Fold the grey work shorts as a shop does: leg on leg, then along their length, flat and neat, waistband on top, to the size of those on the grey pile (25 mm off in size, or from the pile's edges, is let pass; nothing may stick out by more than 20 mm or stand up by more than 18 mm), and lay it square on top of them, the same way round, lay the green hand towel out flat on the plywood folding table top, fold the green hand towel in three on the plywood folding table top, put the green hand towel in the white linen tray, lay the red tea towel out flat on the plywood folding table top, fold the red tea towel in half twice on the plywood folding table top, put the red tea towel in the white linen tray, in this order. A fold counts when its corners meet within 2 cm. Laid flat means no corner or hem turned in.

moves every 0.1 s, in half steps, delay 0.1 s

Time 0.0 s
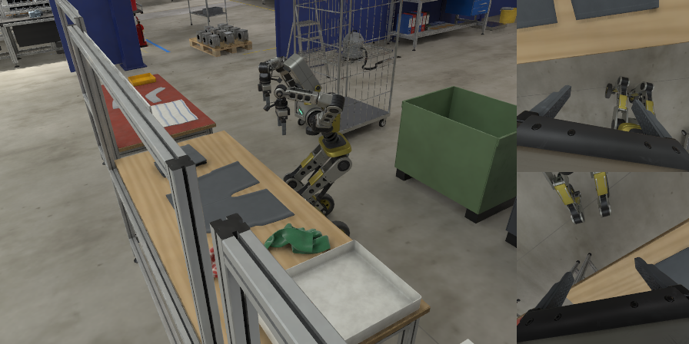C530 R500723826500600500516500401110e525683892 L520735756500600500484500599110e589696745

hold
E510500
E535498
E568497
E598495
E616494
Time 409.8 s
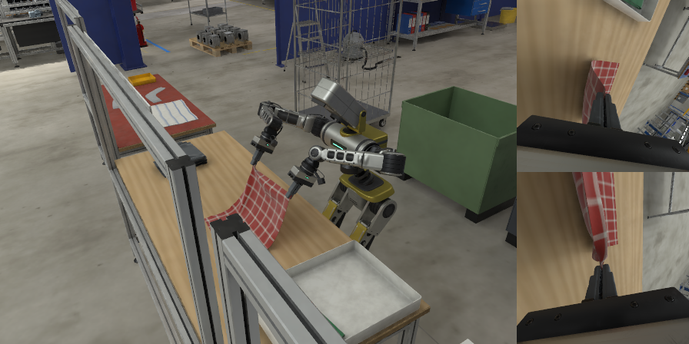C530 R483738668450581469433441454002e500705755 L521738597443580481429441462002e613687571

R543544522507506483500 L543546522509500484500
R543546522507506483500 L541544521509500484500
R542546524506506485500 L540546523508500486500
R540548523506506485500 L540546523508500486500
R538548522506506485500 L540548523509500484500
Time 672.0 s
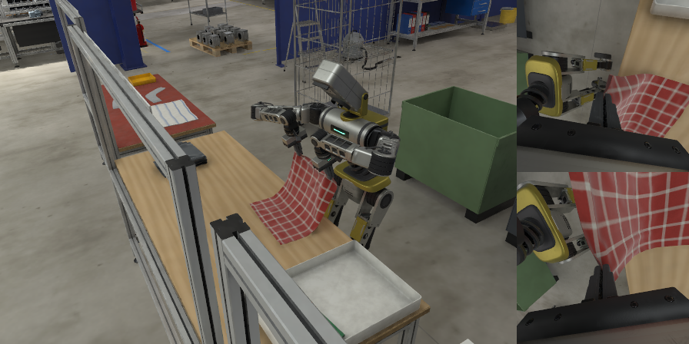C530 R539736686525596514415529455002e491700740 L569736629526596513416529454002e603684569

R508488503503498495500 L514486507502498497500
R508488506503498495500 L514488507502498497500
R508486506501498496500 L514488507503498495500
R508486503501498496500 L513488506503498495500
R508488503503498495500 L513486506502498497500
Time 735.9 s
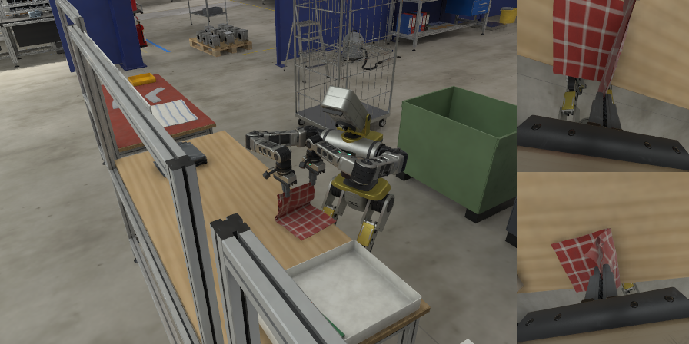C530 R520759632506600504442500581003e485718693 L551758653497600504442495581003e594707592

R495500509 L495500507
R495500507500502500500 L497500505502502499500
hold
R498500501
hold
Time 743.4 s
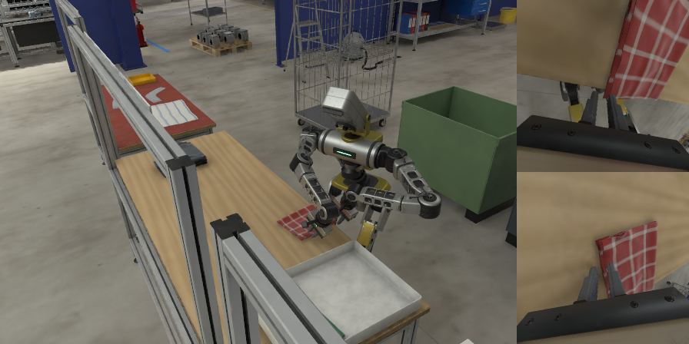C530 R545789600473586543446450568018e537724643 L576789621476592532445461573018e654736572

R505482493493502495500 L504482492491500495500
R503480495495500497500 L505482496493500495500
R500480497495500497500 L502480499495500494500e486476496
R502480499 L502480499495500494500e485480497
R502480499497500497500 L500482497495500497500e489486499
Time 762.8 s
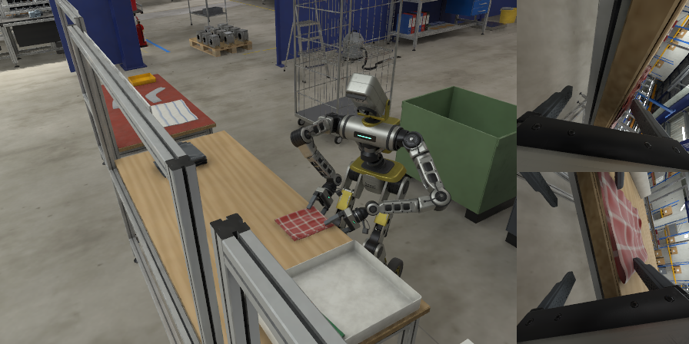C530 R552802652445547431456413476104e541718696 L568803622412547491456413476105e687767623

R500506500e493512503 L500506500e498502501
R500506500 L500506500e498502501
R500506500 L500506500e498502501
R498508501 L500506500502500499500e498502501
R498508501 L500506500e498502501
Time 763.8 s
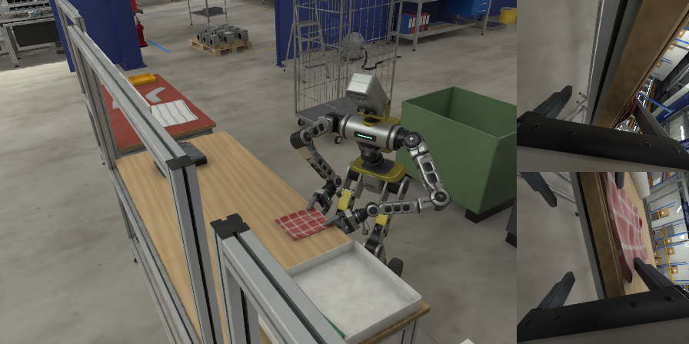C530 R552804652444545431458412477105e541720696 L567804622412546491457413476105e687768624

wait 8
R500504500500500497500 L499502498
L499504498
hold
R500506500 L500504500
L500506500
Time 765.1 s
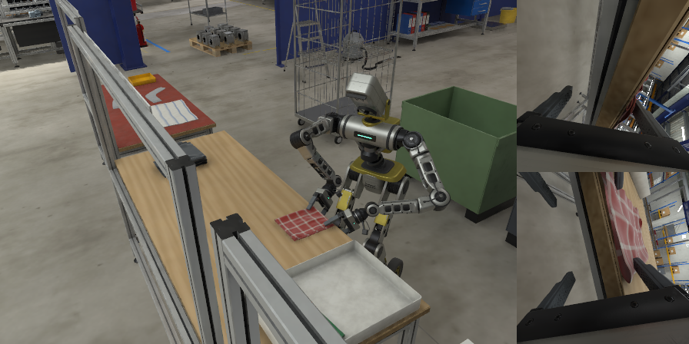C530 R552804652444546431457413477105e540720696 L567804622412546491457413476105e687767624

R498506501503502498500
hold
hold
L500506500500500497500
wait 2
R500506500
R500508500
R501508502 L501506502
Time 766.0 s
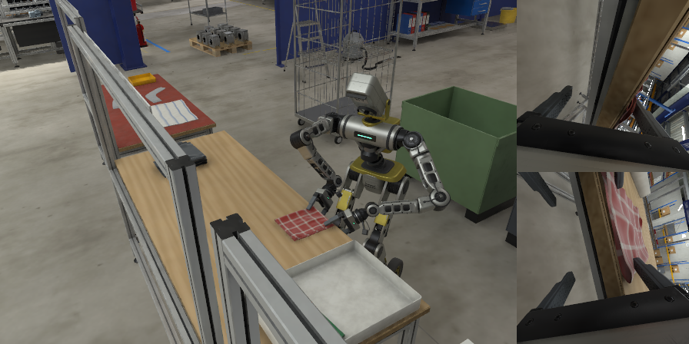C530 R551804652444546431457413477105e540720696 L567804622412546491457413477105e687768624

R502508503 L504508502
R505508503 L505506503
R507506505 L505506503
R509506505 L508506504
R509506505 L510506502
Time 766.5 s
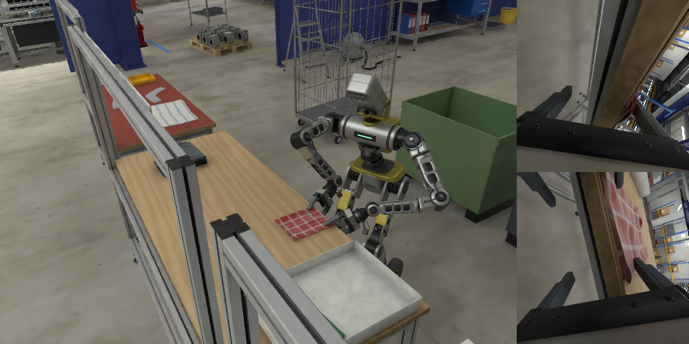C530 R552804652443546431457413477106e541721696 L568804623412546491457413477106e688768624

R511508507 L508506504e508508507
R509508505 L508506504e508510509
R507506505 Le505506506
hold
hold
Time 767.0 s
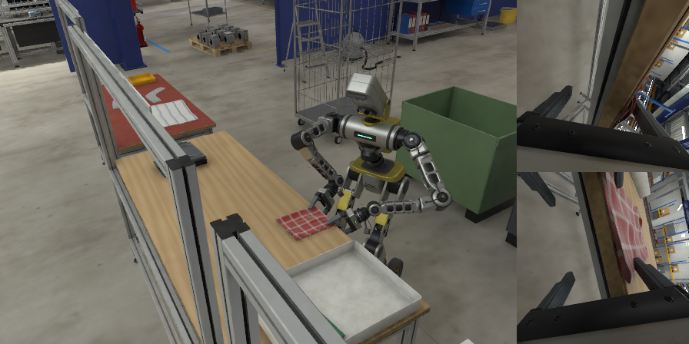C530 R554804653443546431457413477106e541721695 L570804623412546491457413477106e690769626

hold
R505506503 L504506502
R507506505 L507506505
R511506507 L509506505
R512506508 L511506504
R512506508 L511506504
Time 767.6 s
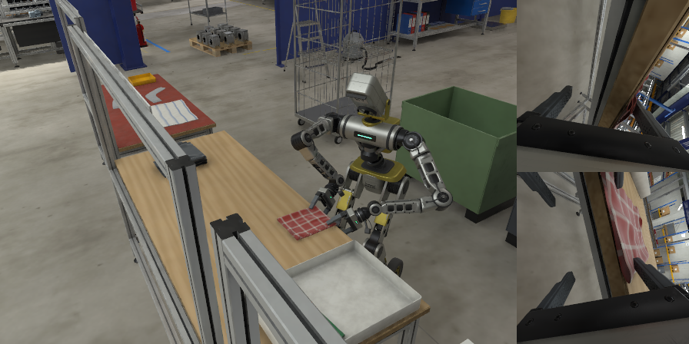C530 R555804653444546431457413477106e542722695 L571804624412546491457413477106e691769626

R511506507 L512506506
R512506506 L512506506
R513506507 L512506506
R513506507 L509506505e509508508
R511506507 L509506505e509510511
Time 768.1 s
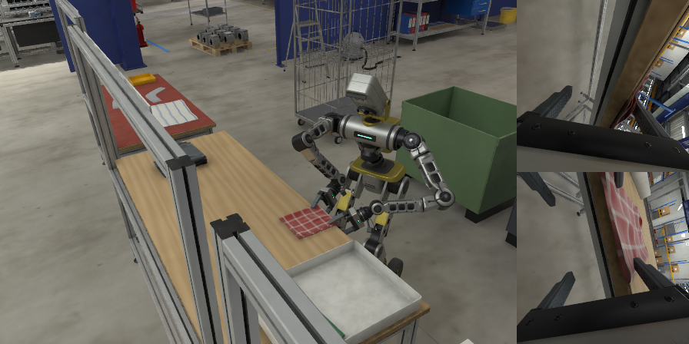C530 R558804655443546431457413477106e543723694 L574804626412546491457413477106e694769627

Le505506506
R504506502
R503502500 L500502500
R501498502 L500498500
R501494502 L500494500
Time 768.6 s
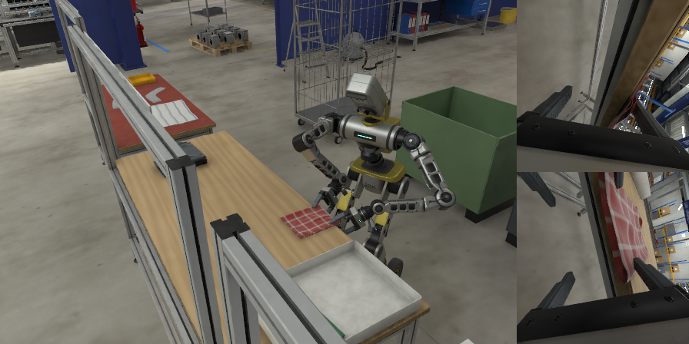C530 R559804655444546431457413477105e543723694 L575804626412546491457413477105e695771629

R500490500 L500490500
L500490500
R500498500
hold
hold
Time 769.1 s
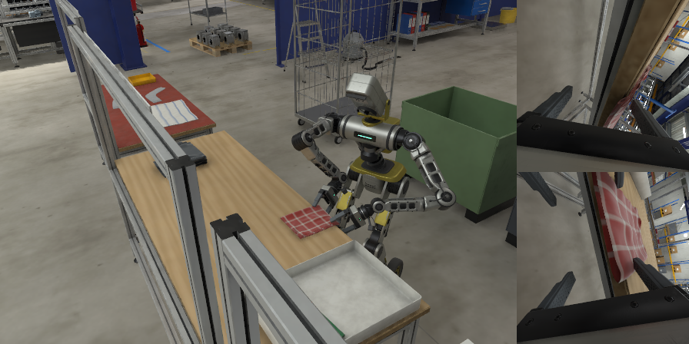C530 R559802656444547432456413476104e543722695 L575802626412547491456414476105e695770628

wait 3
R500502503
hold
R500500500
hold
R499498498500500500480 L500500500500500500480
R496490498500498500500 L497492500
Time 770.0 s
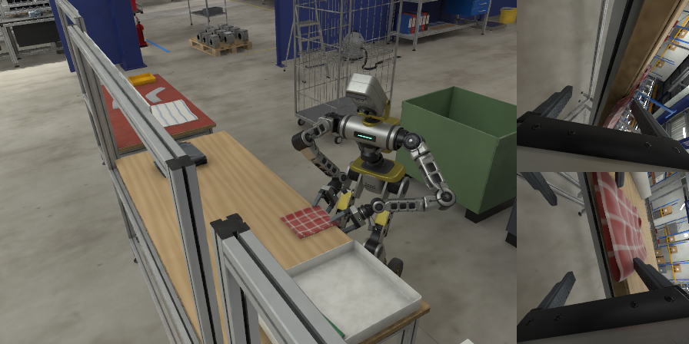C530 R559802656444547432456413476104e543722695 L575802626412547491456413476104e695770628

R495482497500498500475 L495482497500500500475
R493480495 L492480496
R493484495502500499482 L492486496502500499482
R491482495 L491482495
R492486496500498497487 L492488496500500500488
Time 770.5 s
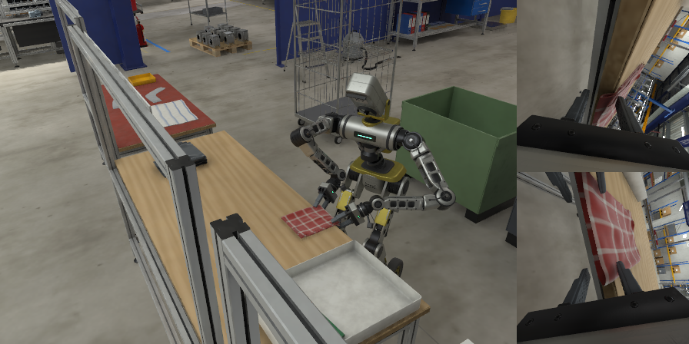C530 R557797655444546431456413477048e541717696 L573798625412547491456413476048e693769626

R491488495 L492486496
R492490496500500500492 L492490496500500500490
R496492498 L496490498500500500490
R500494500500500500490 L501494502500500500492
R503494500500500500490 L503494500
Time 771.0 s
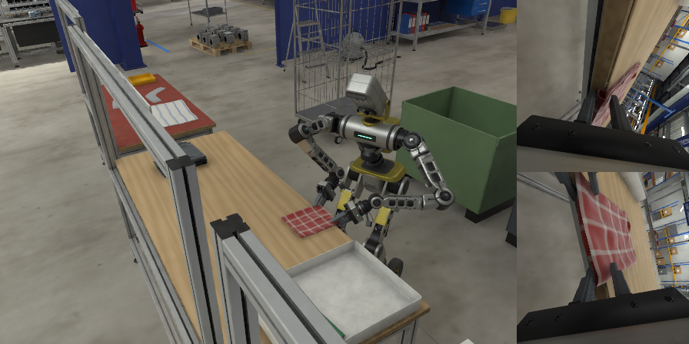C530 R555794654445547431456414476019e539713698 L571795625412547492456413476020e692768625

R504496502500500500494 L503494500500500500492
R504496502 L503496500
R504496502500500500496 L503496500500500500497
hold
R503500500500500500495 L503500500500500500495
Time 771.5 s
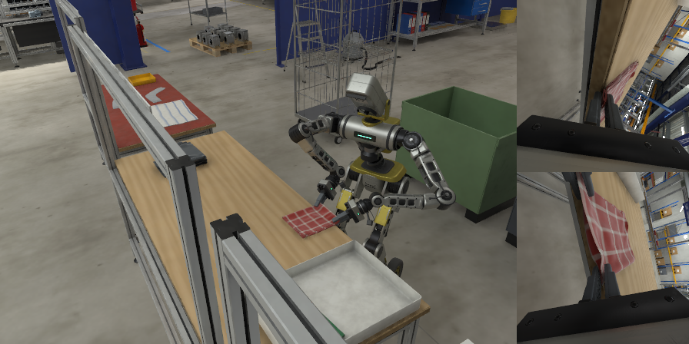C530 R556793654445547431456413476008e539713699 L572793625412547492456413476008e693767625

R503500500
R502502503 L501502502
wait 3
R500502500
hold
hold
R500492500 L500488500
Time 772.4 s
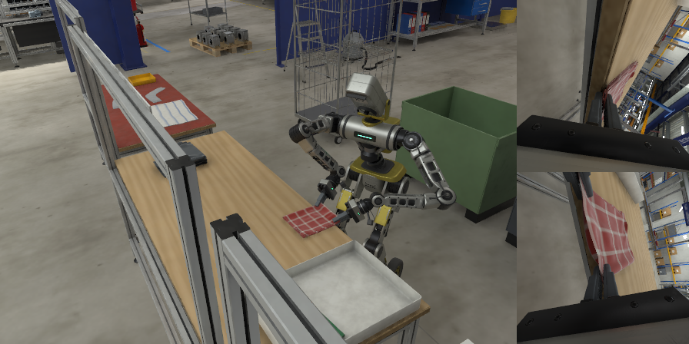C530 R557793655445547431456413476005e540713698 L573793625412547492456413476005e693767625

R499480498 L497476500
R496472498502502499500 L496470498500500497500
R496472498 L495470497
R495474497502500499500e497468512 L495472497500500497500
R492474496503500498500 L495472497502500496500
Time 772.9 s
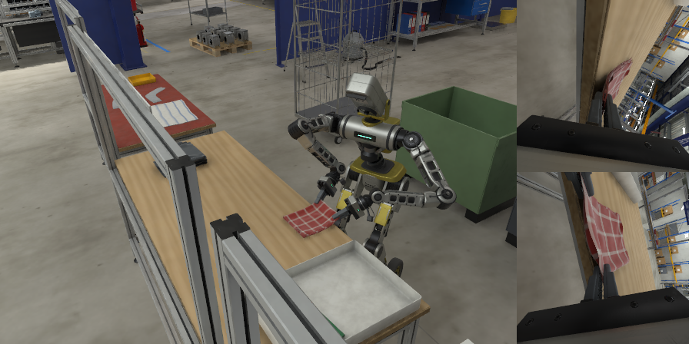C530 R556787654445548432455414476005e539708701 L572787625413548492455414476005e692764623

R492474496502500496500 L492472496
R492474496502500496500 L492474496503500498500
R491474495502500496500 L491474495502500496500
R489476493502500496500 L489474493502500496500
R488476494502500496500 L489476493502500496500
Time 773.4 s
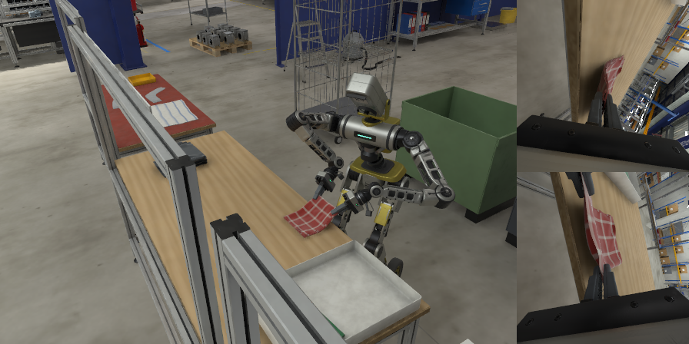C530 R554780653447551433452416474005e536700706 L570780624414551493452416475005e688761620

R488476494 L488476494502500496500
R488476494502500496500 L487476493
R489478493 L488480492503500498500
R492486496 L495488497502500499500
L499496498
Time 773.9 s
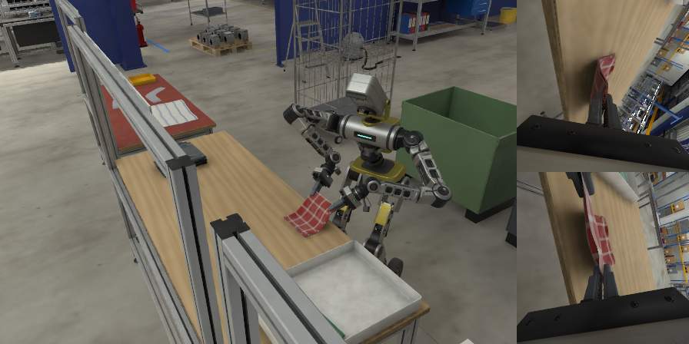C530 R551774651449554433450418472005e534694713 L567773622416554494449418473005e683757618

R500500500
hold
R499498498 L500498500
R492486496502500496500 L493488498502500496500
R487476493504502492500 L485476494504500492500
R483472491505500491500 L483472491505500491500
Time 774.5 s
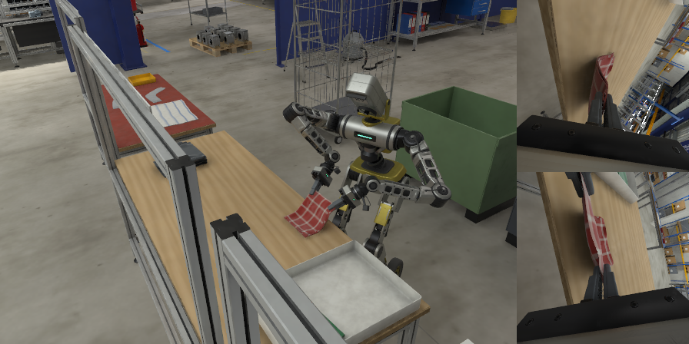C530 R550772651449555434449419472005e533692716 L566772621417555494449419472005e682756617

R481470489504500492500e478494543 L481472489505500491500
R481470489504500492500e477498542 L481472489504500492500
R480474491505500491500 L480474491504500492500
R481474489502500490500 L481474489505498491500
R481474489502500490500e487498531 L480474488505498491500
